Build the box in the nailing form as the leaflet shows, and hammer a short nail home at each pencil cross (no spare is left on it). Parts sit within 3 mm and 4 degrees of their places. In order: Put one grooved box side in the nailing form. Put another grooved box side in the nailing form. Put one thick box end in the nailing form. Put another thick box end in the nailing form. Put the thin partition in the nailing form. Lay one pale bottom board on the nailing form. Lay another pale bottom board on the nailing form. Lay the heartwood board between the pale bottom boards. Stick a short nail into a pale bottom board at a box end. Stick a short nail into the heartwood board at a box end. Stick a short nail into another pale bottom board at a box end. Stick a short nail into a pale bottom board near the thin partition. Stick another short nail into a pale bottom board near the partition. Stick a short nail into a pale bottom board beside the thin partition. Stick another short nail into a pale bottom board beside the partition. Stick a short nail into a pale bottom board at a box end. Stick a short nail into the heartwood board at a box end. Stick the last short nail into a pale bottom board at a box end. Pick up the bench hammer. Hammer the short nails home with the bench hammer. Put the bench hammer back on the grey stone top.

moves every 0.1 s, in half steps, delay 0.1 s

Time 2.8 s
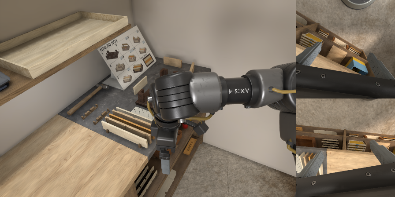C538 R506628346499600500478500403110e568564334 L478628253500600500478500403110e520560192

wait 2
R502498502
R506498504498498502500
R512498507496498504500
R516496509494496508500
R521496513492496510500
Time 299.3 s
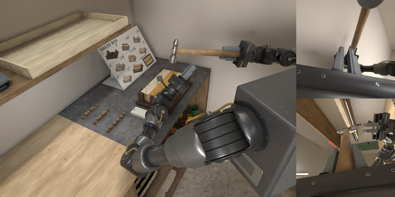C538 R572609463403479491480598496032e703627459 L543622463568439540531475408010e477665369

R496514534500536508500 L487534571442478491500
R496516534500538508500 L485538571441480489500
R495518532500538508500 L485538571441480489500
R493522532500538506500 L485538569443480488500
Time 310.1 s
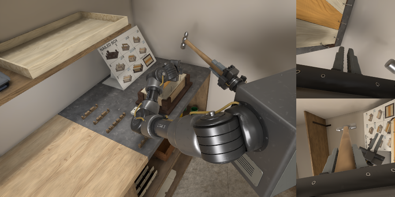C538 R569631479445469578484595526032e661680429 L532655513531544584515410541010e487648400

R500496500
hold
R488578509484502491500
R469724529444506466500e500520462
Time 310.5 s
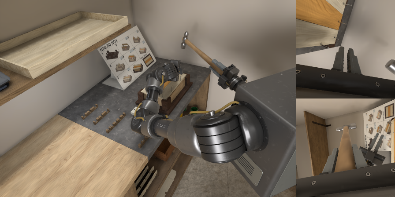C538 R568631479445471578485596525032e661680429 L532655513531544584515410541010e487648400

R471732527442506467500e496520462
R492564504488504495500e495508486
R515394481529502517500e492498506
R523310471545500526500e483488523
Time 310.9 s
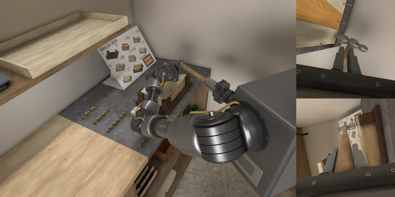C538 R565658482445495584497600505032e661683423 L532655513531544584515410541010e487648400

R509404486531500519500e496494510
R485626519469498481500e514504491
R479702531445500468500e515508483
R500560510484502491500e508502496
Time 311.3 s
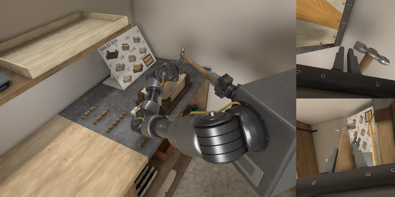C538 R565657482445495583498600504032e660683425 L532655512531544584515410541010e487648400

R517390483529500515500
R523312469545500526500
R507404486529500519500
R485628519469500481500e508504492
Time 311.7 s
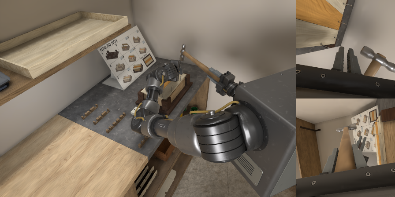C538 R567639480447476581488597520032e660682425 L532655513531544584515410541010e487648400

R479706531444500466500e515506487
R499570512481500489500e508502498
R515402487525500515500e496496508
R521326473541502524500e483492519
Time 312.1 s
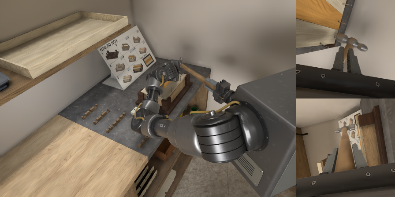C538 R566658483445495583498600505032e662683424 L532655513531544584515410541010e487648400

R507416488525502517500e494494508
R483632519467500481500e512502493
R479708531444498466500
R500560510486500491500
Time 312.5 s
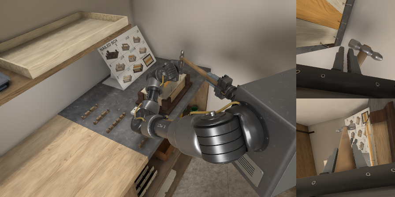C538 R565659483445498584499600501033e660682425 L532655512531544584515410541010e487648400

R517400483525500513500
R521322471541502524500e485492519
R509410488519500513500e489494515
R485628519463500478500e506502498
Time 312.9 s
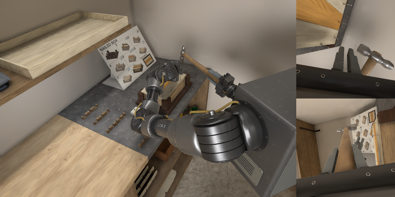C538 R567642481447478582489598519032e661682425 L532655513531544584515410541010e487648400

R481704529444500466500e513506487
R498564510484502491500
R515400483525500513500
R521320473541500524500
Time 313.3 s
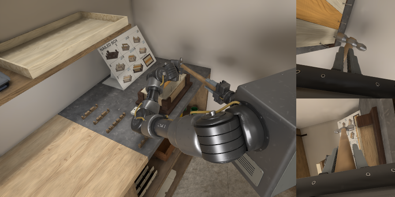C538 R566660483446494584497600505032e662683425 L533655513531544584515410541010e487648400

R510410490521500513500e493494512
R485632519463500480500e508502496
R481706529444500466500e514506489
R498564510486500491500e508502496
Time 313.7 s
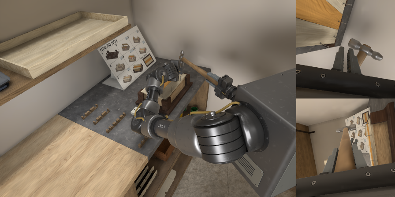C538 R565659483445498584499600501033e661682426 L532655512531544584515410541010e487648400

R515402483527500513500e498496506
R523322471541500524500e487490519
R521330475541502524500e483488523
R513404481527502515500
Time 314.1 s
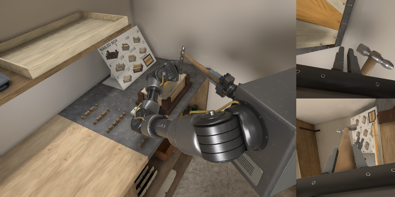C538 R568642481447478582488598519032e662682426 L532655513531544584515410541010e487648400

R504470494510500506500
hold
R500494500
hold
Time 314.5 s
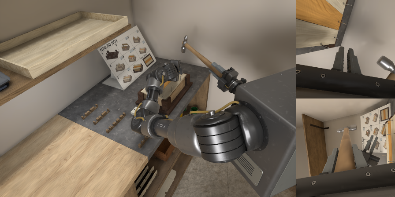C538 R569635480447473580486596524032e660681428 L532655513531544584515410541010e487648400

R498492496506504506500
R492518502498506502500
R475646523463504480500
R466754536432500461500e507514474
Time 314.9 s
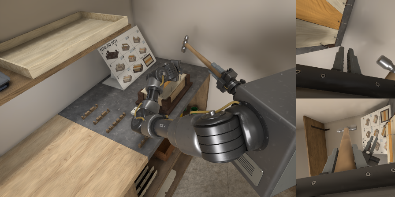C538 R568638480450475583487597521032e658682426 L532655513531544584515410541010e487648400

R483664521459500476500e507508486
R506464494514502507500e494500502
R517348473535502518500e480496511
R515338473537504522500e475492513
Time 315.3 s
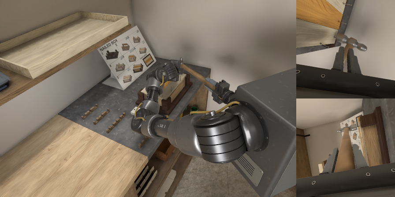C538 R565656482449491585496600508032e659684423 L532655513531544584515410542010e487648400

R494514500492502496500e490500496
R475696525447500468500e505508482
R485658521459500476500e509508486
R508460498512500509500
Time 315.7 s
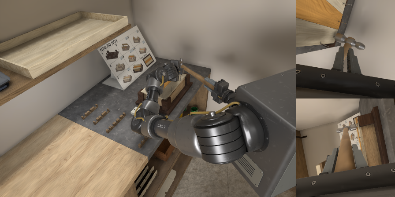C538 R563663483449499586499600500035e656684422 L532655512531544584515410541010e487648400

R521350479533500519500
R521338477537500520500
R498516500494500496500e498500502
R477698527445500468500e507506488
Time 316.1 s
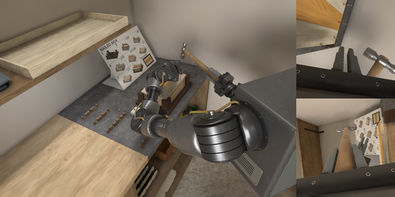C538 R566641480451477584488597520032e656683424 L532655513531544584515410541010e487648400

R485660523457500476500e507506486
R508464498512502507500e502498502
R523352475535500518500e493494514
R521340475537500522500e487490521
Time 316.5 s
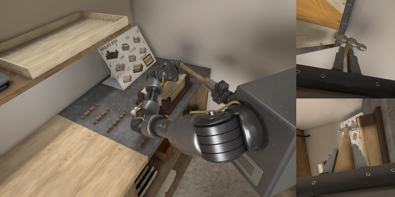C538 R565656482450491586495600508032e658684422 L532656513531544584515410542010e487648400

R496518502492500496500e498500500
R475698529447500468500e505506484
R485656523459500476500e509508484
R508462498512500507500e502498502
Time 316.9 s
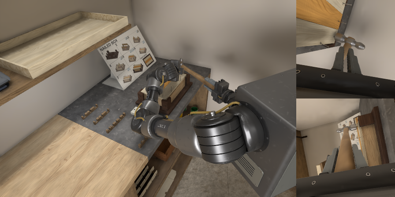C538 R563663483449498586499600501034e657684423 L532655513531544584515410541010e487648400

R523350477533500519500e491492516
R521340477537502520500e487490521
R496520502492500496500e496500500
R475700527445500468500e507508484
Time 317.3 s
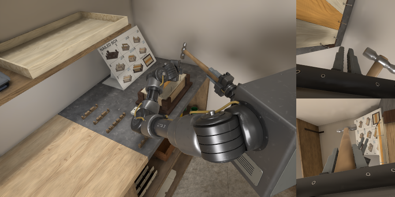C538 R567641480451477584489597520032e656683425 L532655513531544584515410541010e487648400

R485658521459500476500e509508486
R508460496514500507500e502498504
R521350477535500518500e493492516
R521338477537500522500e487490521
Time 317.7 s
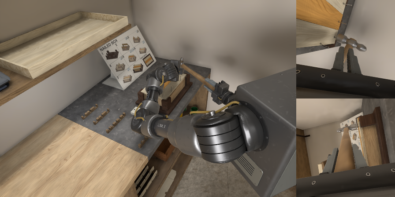C538 R565657482449490586495600508032e658684423 L532656513531544584515410542010e487648400

R496520502492500496500e498500500
R475700527445500468500e507508484
R485656523459500476500
R508464498512500507500
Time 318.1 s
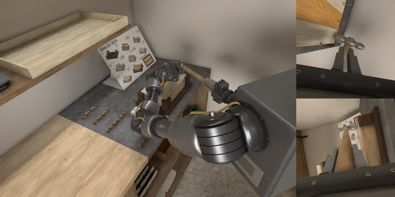C538 R563663483449500586499600500036e657684423 L532655513531544584515410541010e487648400

R523350477535500518500
R525312471543502526500e483488525
R517368477533502521500
R508442490
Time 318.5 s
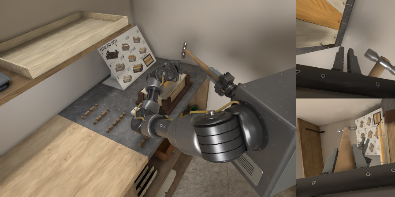C538 R567638479452474584487597522032e657683425 L532655513531544584515410541010e487648400

R500490500506500502500
hold
hold
R500496494506498504500
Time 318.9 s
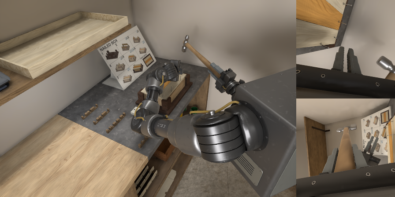C538 R567636479452472583486596524032e655682426 L532655513531544584515410542010e487648400

R494522498500498498500
R477648521465498478500
R468758539434500461500e513512475
R481666523459502476500e503510482
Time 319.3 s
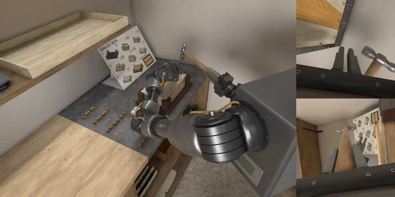C538 R564652481449489585495599509032e656683425 L532655513531544584515410541010e487648400

R504460492514504509500e486502499
R513348471533506519500e468498505
R511336471537506520500e462494510
R490512498494504496500e482502491
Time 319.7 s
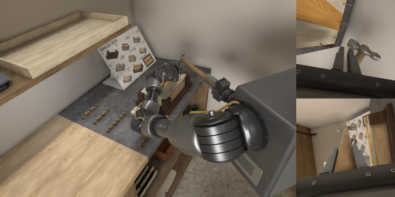C538 R565648480452483586492598515032e655684423 L532656513531544584515410542010e487648400

R477694525445500470500e501510480
R487656521457500478500e507508484
R508466498510500508500e502498504
R521348477537502518500e491492516
